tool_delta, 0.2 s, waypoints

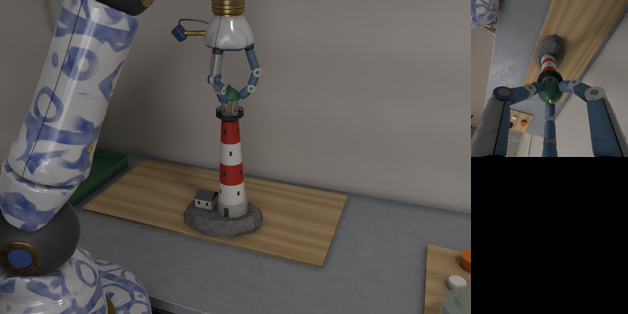R -19 264 827, -2 100 3, 48 -2 88, 33, tips 0 -22 145, 22 13 146, -22 14 145. Base. Camera 571, -1 44 90, 100 2 0

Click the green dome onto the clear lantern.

R499501507500500500485t500535478i458476464m541476465 B500500500
